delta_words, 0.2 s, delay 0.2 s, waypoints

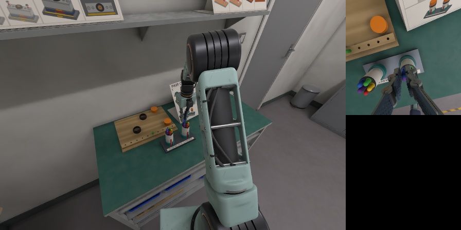R 68 572 569, -2 100 1, 89 1 45, 11. Base. Camera 735, 0 69 72, 100 0 0

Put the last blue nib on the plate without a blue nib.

R right 1 down 6 tipright 1 close 3 B501500500
